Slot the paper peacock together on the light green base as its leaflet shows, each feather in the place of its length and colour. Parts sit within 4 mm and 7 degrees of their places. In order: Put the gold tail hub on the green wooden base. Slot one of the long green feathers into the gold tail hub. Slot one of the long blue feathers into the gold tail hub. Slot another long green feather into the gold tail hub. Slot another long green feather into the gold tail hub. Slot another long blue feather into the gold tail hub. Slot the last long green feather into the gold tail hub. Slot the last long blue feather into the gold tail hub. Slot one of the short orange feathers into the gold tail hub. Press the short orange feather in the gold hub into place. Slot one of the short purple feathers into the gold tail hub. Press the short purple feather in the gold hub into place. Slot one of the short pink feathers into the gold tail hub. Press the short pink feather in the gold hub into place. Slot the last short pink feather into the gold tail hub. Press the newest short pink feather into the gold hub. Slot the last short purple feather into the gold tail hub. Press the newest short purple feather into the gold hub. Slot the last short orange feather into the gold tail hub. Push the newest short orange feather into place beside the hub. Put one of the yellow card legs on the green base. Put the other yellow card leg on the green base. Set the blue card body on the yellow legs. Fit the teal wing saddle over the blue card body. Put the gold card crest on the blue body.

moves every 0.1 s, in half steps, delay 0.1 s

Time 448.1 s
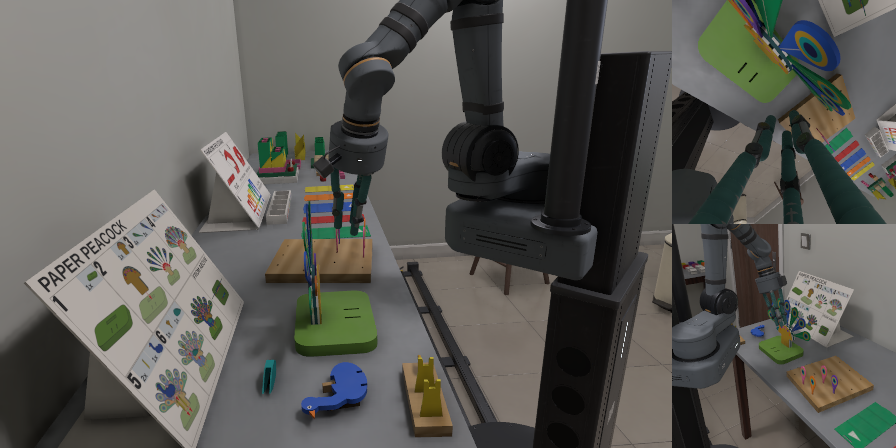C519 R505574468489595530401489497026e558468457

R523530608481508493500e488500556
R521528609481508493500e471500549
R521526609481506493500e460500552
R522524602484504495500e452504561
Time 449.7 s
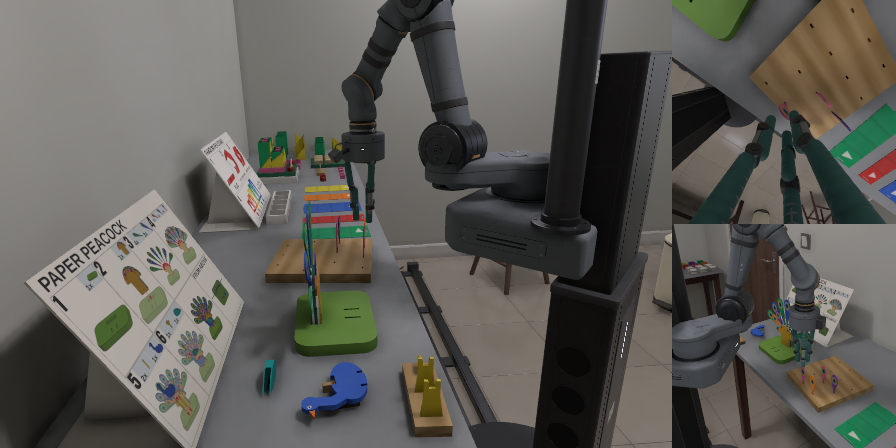C519 R515587518500600500400500509026e544470490

R502536499501502504496
R502538499501502504500e480514508
R500530500e482514503
R499518498e489510504
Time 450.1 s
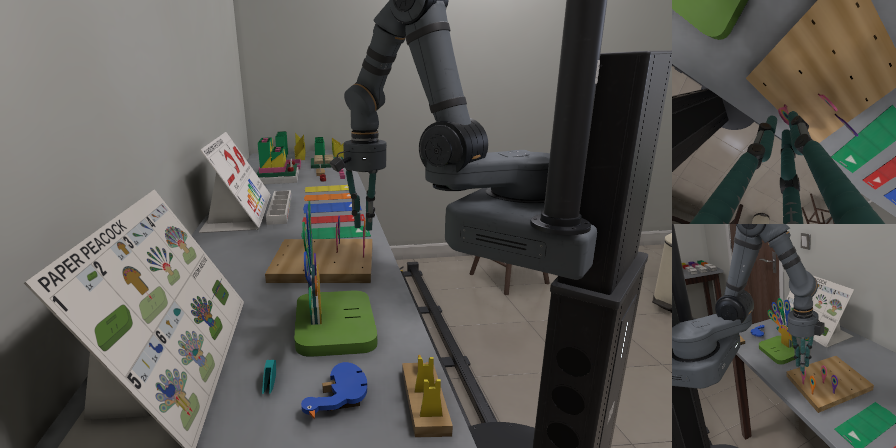C519 R515594518498600500401498510022e540473492

hold
R501500502
R500498500500500500496
hold
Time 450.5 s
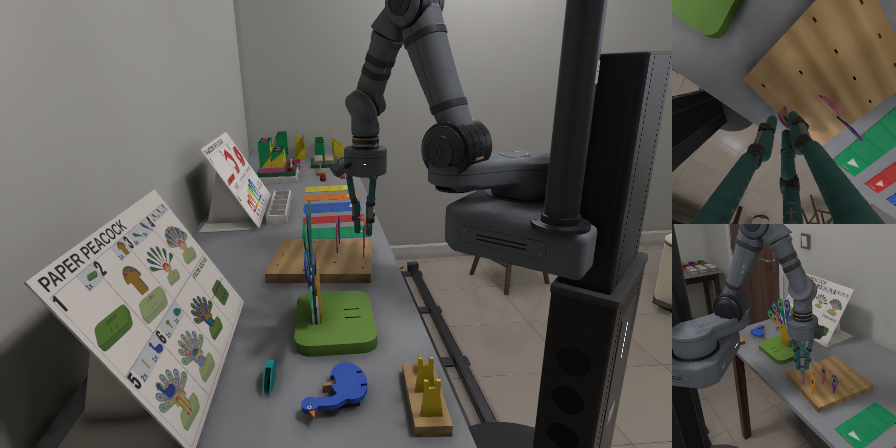C519 R515595518498600500401498510022e540473492

R500500500
R500500500500500500488
hold
R500500500
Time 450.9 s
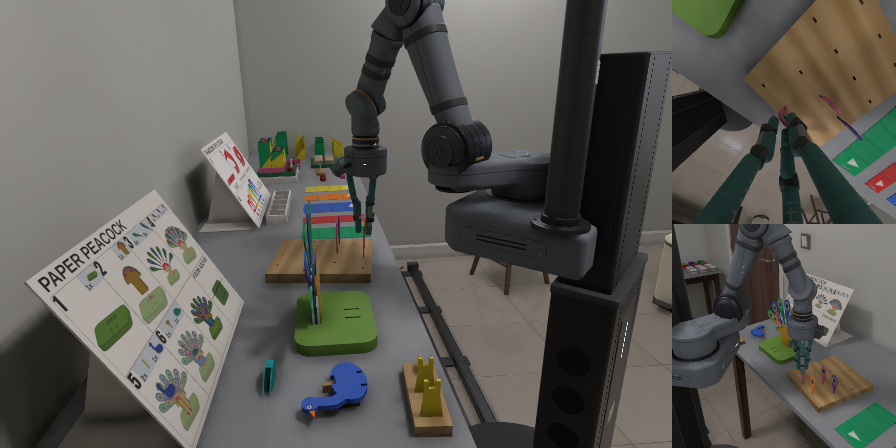C519 R515595518498600500401498510014e540473492

hold
hold
R500500500500500500497
hold
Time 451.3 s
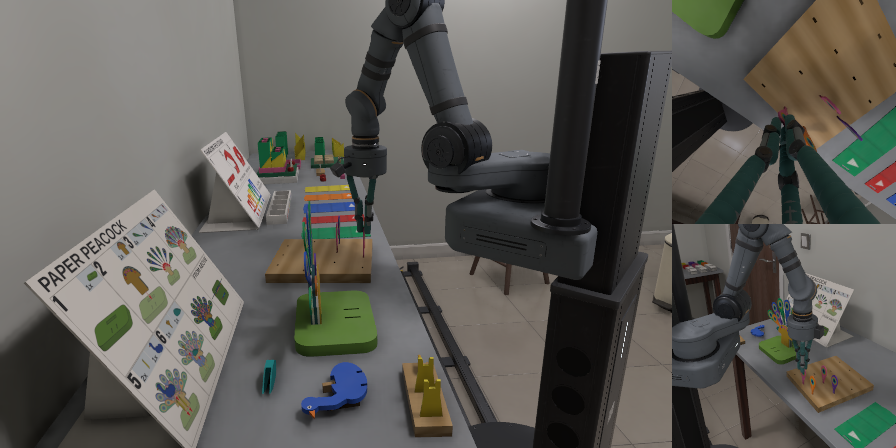C519 R515595518498600500401498510008e540473492

hold
R500476500
R500452494
R492444463503496501500
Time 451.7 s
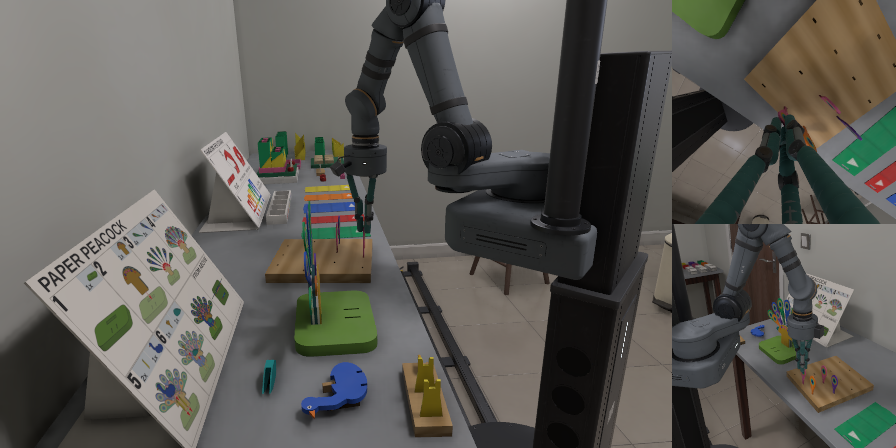C519 R515591518497600500401497510008e543471489

R482448428505496503500
R475452401508494504500
R474454391508494504500
R474456391508494504500
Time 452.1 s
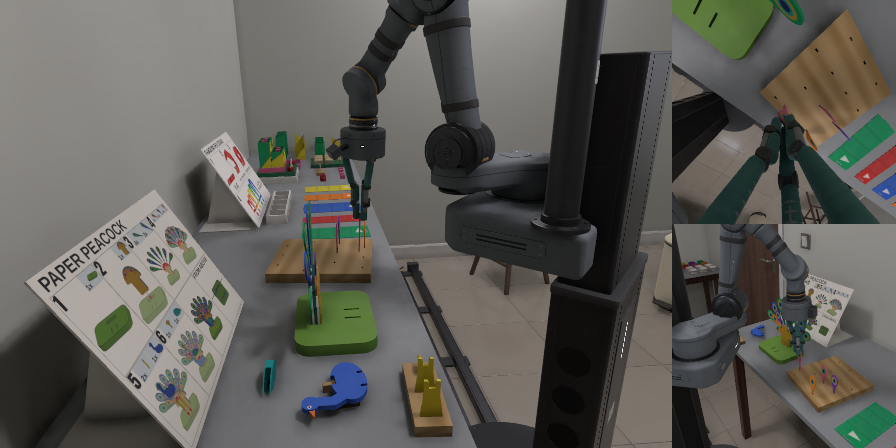C519 R512581504495600504400495507008e551469474

R473456393508494504500
R472456391506494505500
R472456389506494505500
R472456389506494505500
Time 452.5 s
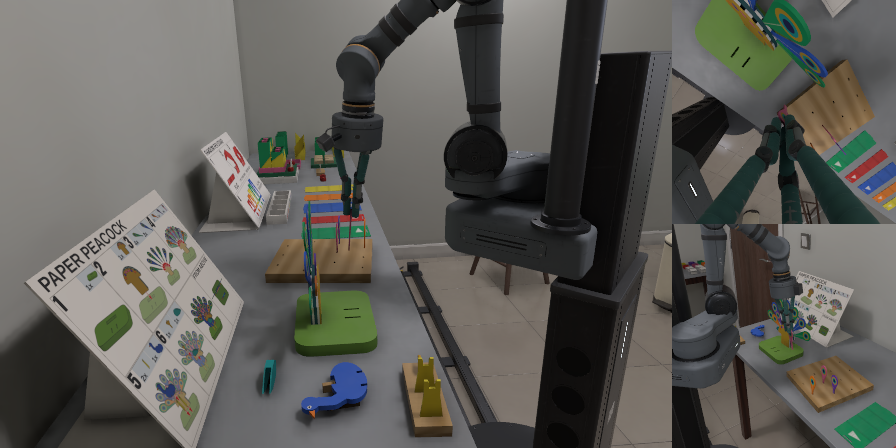C519 R506571480492599510400491502008e561468459

R472458391508494504500
R473458393507494502500
R473458393505494503500
R472470404506494505500
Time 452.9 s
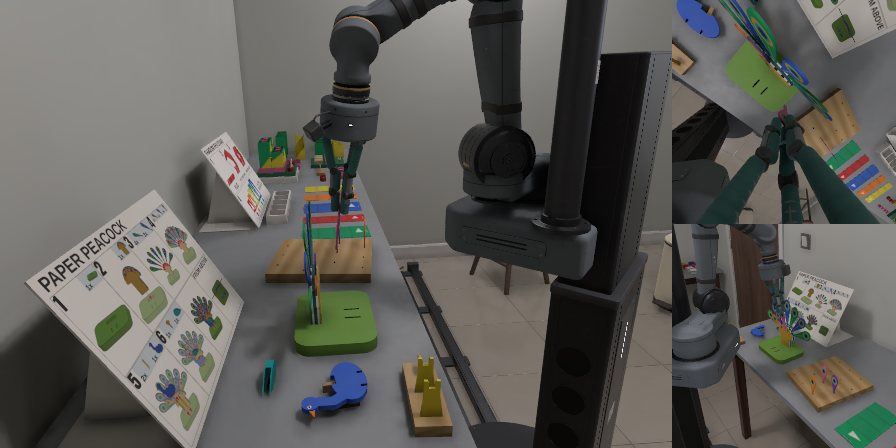C519 R499560453488598517401489496008e563469449

R474486424506496505500
R476508457
R479526488
R488526502
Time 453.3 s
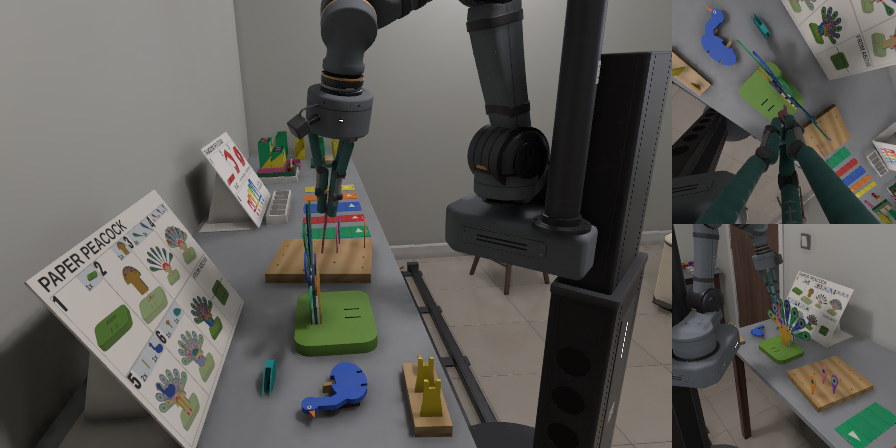C519 R495558440486597520401487493008e559470443

R497516505
R501508504
R501506502
hold
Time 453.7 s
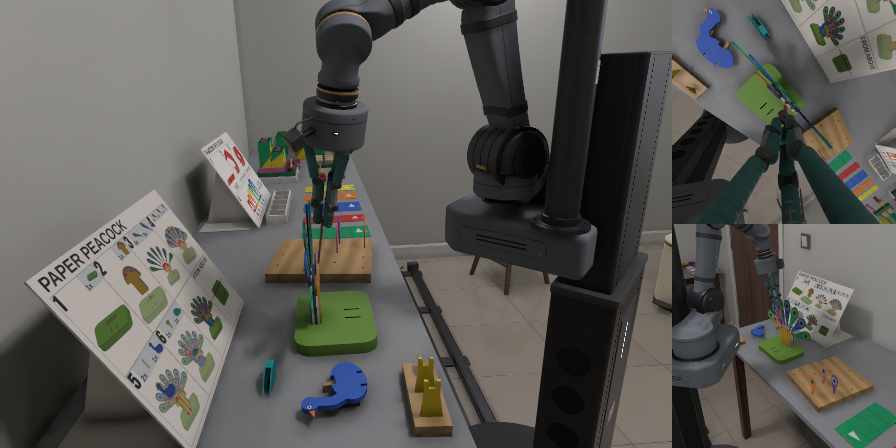C519 R493562440486597519401487493008e557470443

R500502500
hold
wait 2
R498504501
R496506501
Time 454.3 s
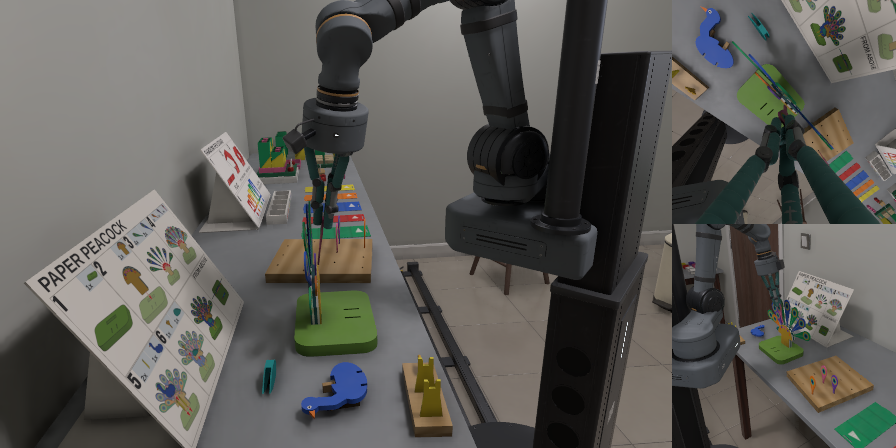C519 R493563440486597519401487493008e557470443

R494506502
R494506502
R496506501
R498506501
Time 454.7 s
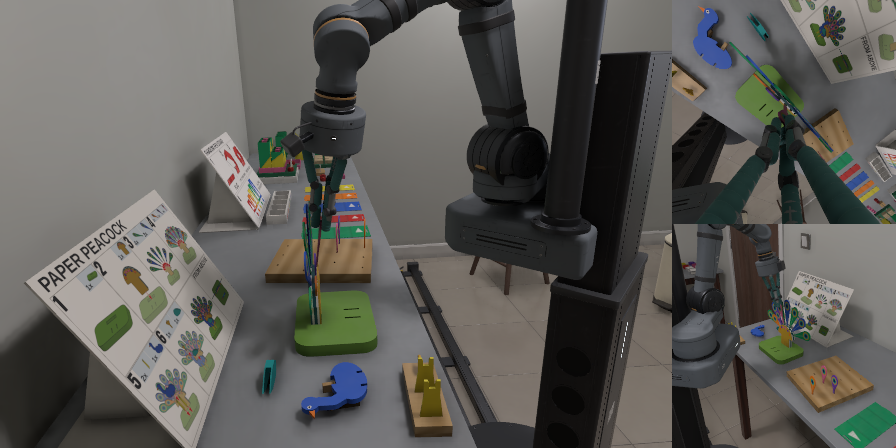C519 R492564440486597519401487493007e555471443

hold
R500504500
R501504502
R501504502
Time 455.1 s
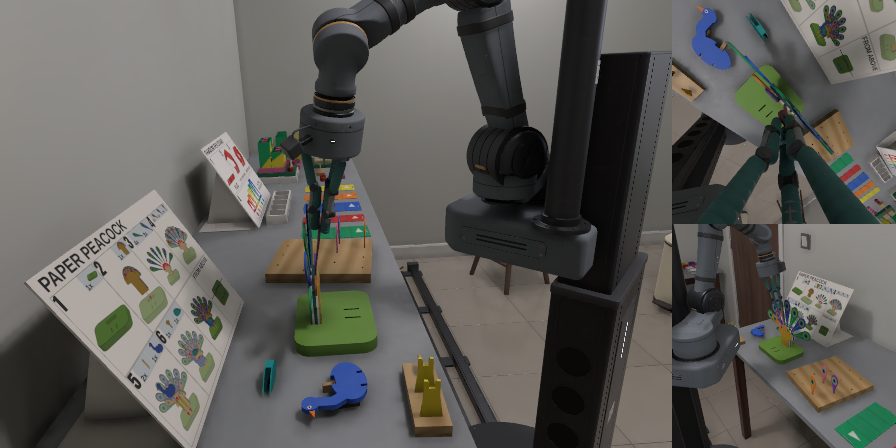C519 R492565441486597519401487493007e555471443

R498504501
R498506501
hold
hold
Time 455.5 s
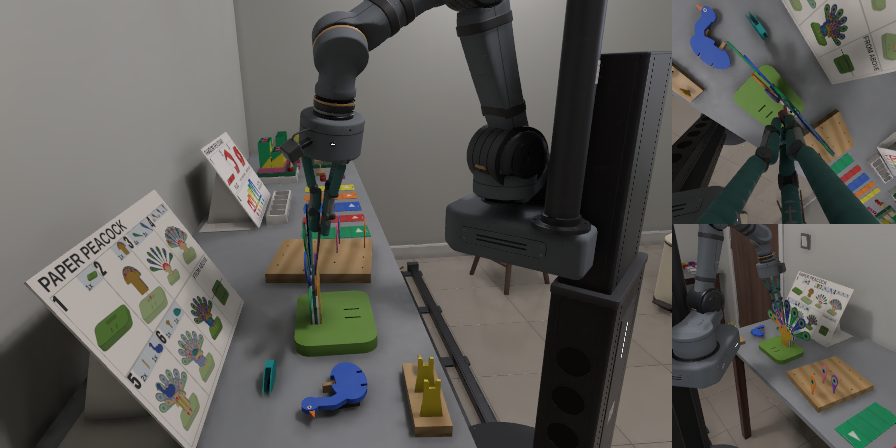C519 R492566441486597519401487493007e554471443

hold
hold
R494504502500500492500
R488508502500502485500
R488510502500502487500
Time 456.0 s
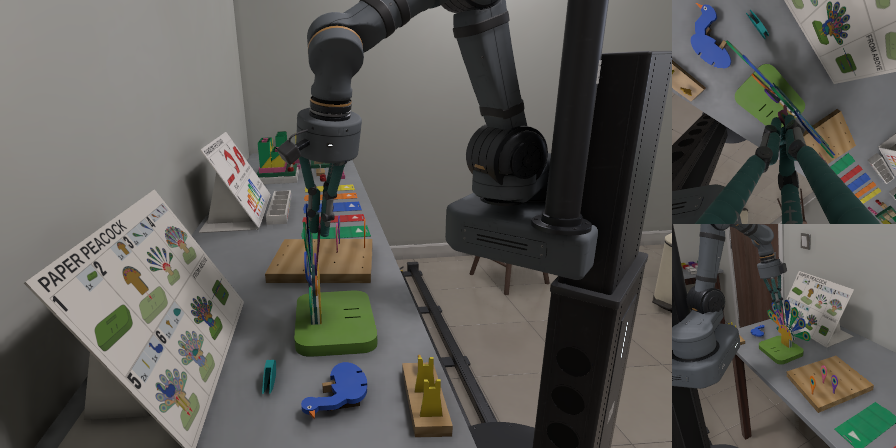C519 R491567441489598519401490494007e552471443

R494510500500500494506
R500504500501500497500
hold
hold
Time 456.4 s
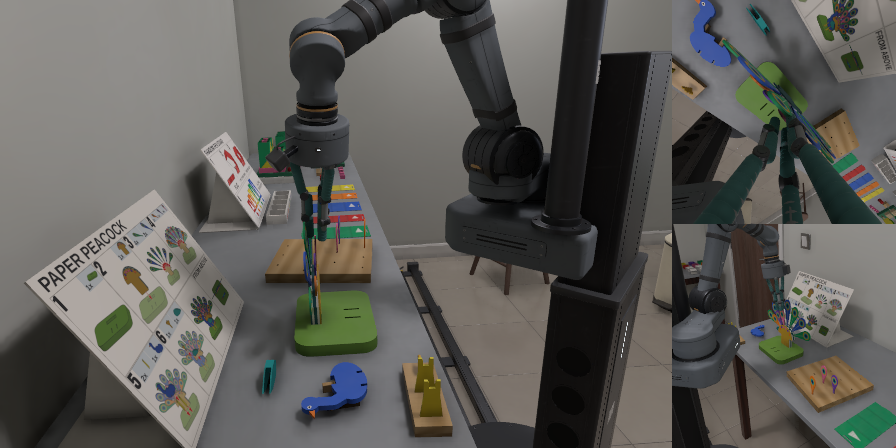C519 R490568441494598520400495494014e546473442

R500498500
R501490497499500503500
R501482497497500505500
R505480496499498509500
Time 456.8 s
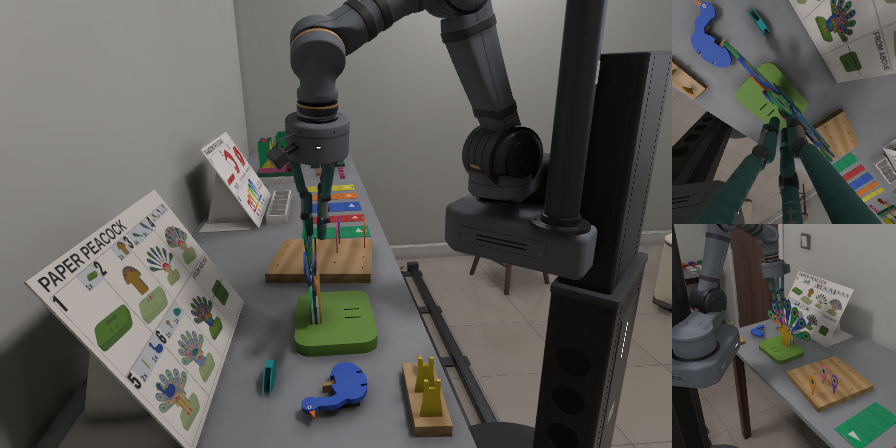C519 R490567441493598519400494494014e547473442

R509486495500498513500
R522494483500498513500
R530504474500498513500e544490501
R517510486e523494505
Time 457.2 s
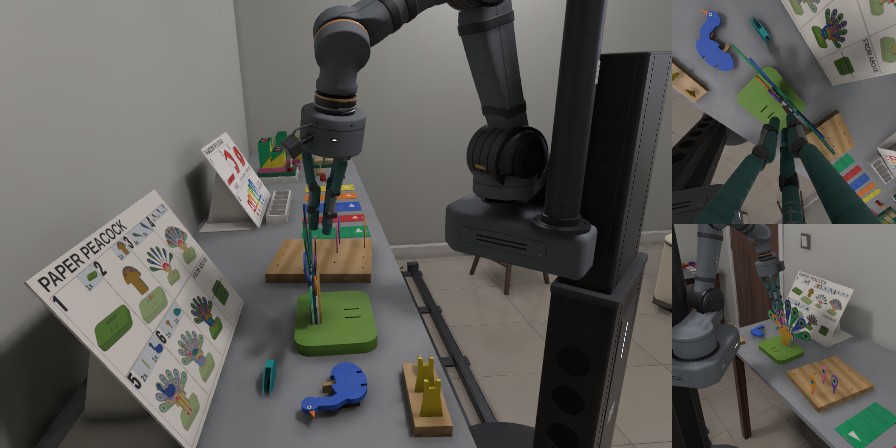C519 R493565438484597518401485493014e555471443

R498512507e499498509
R490514516
R492514515
R493514513
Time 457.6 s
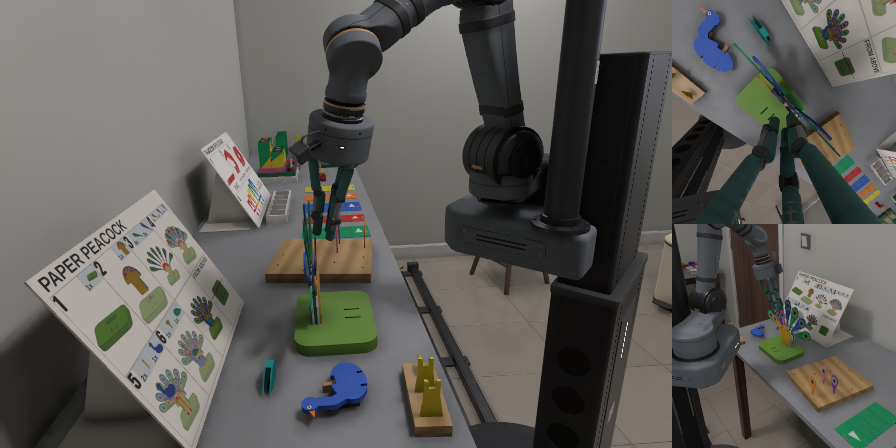C519 R494568439482597518402483493014e557470444

R495512512
R497508509
R498502507
R499500504
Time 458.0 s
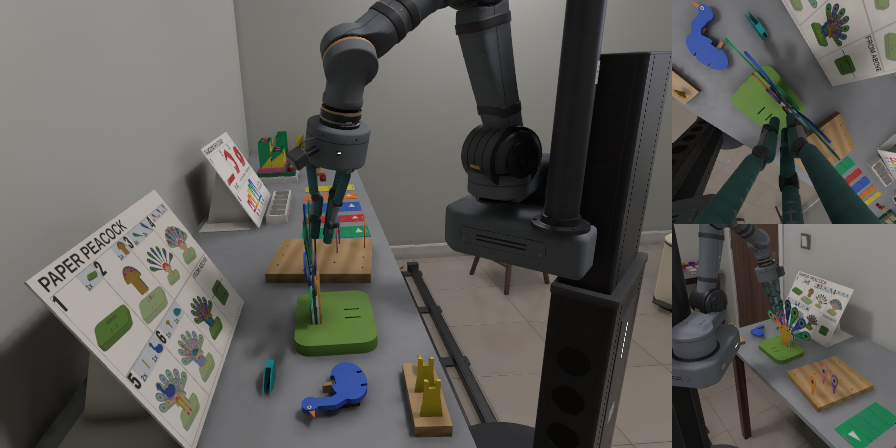C519 R493570441482597518402483493014e555470445

hold
hold
hold
R514482504
R524464516498500501510
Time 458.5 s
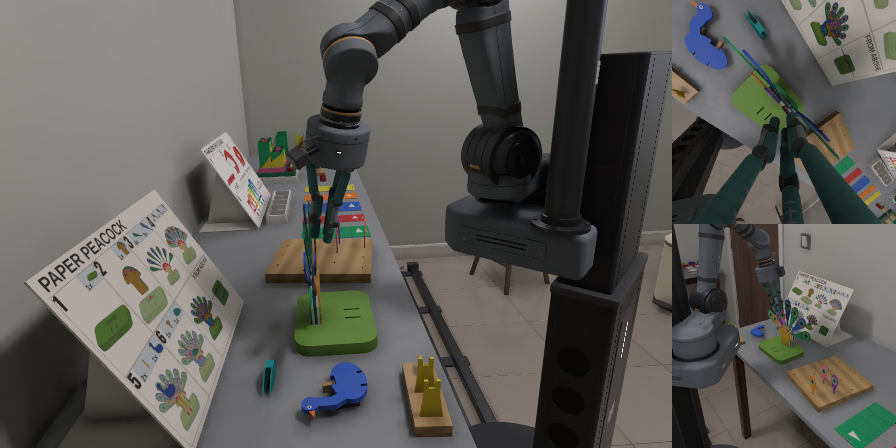C519 R493570442482597518402483493014e555470445

R522468556495502497500
R512488599494506494511
R502512619491506492500
R500528621491506492500
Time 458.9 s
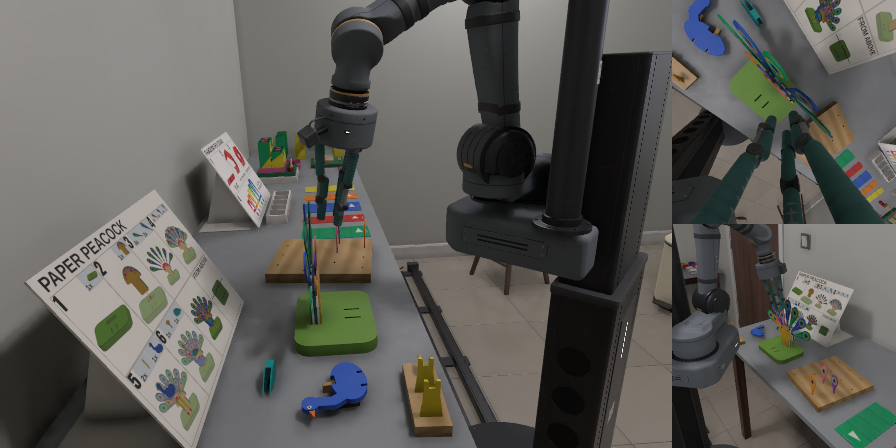C519 R497564453484597516401484495026e562468452

R504536618493506492500
R504540618494506494500
R502542619494506494500
R504542620494506494500
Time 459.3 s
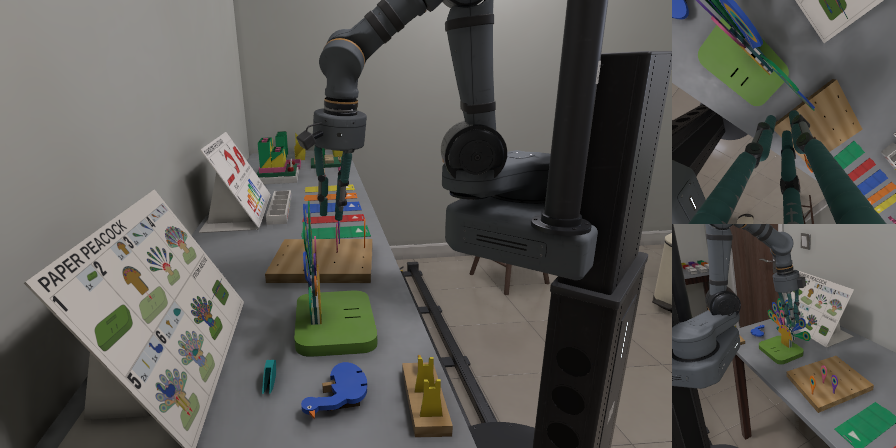C519 R497571480490599510401490500026e555468464

R504540618494506494500
R504538618494506494500
R502536615494506494500
R504534606494506495500
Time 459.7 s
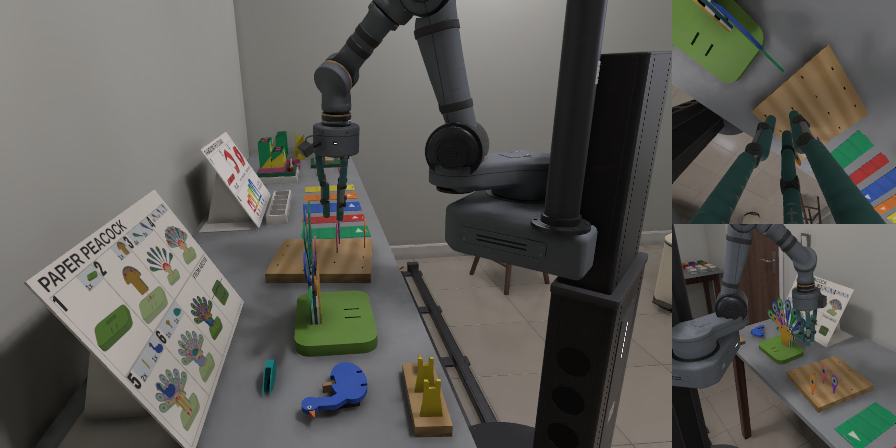C519 R498581509497600503400496506026e539471486

R503526585497504497500
R501518565499504496500
R501510537499502498500
R499504517
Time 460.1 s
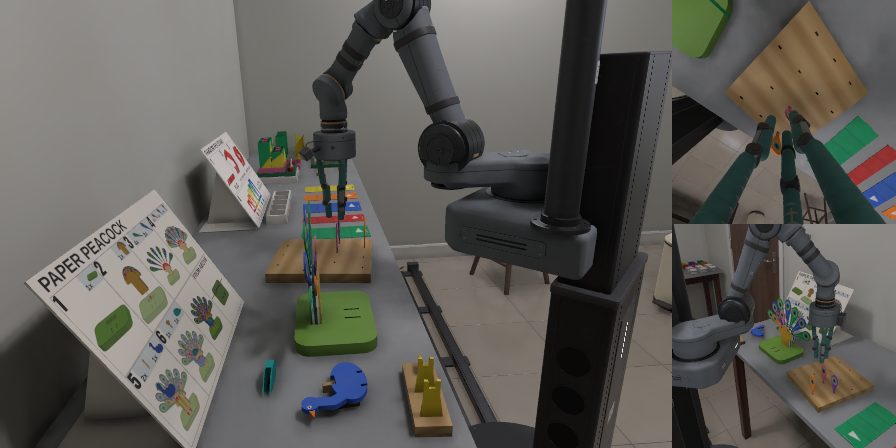C519 R498586525500600500400500509026e534474498

R500500506
hold
hold
hold
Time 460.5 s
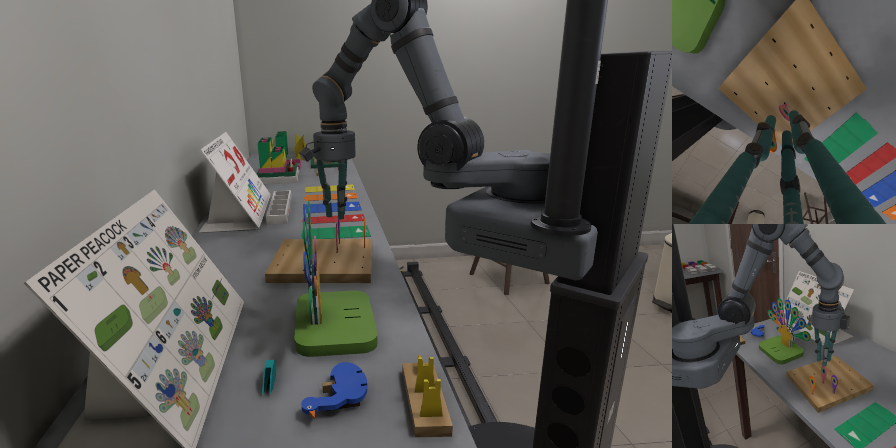C519 R498587528500600500400500509026e533475500

R501518502501500502497
R503534503502500506500
R503538501
R500530500
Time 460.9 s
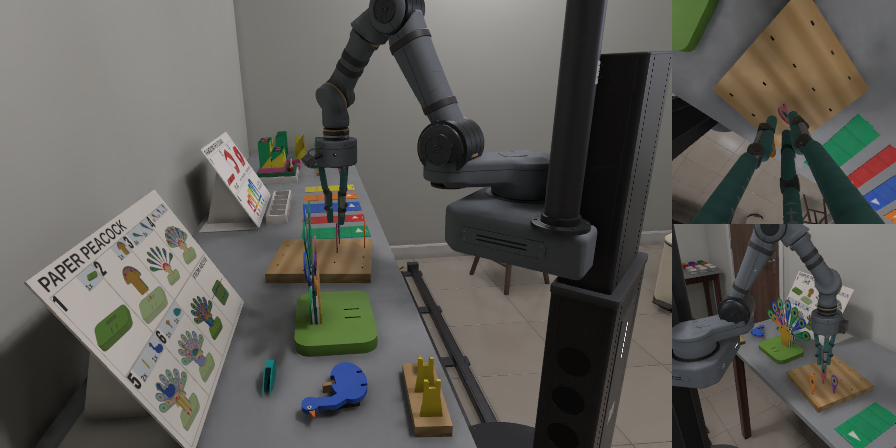C519 R499592528497600501400497509023e532475501

R500516500
R500506500
hold
R500500500500500500495
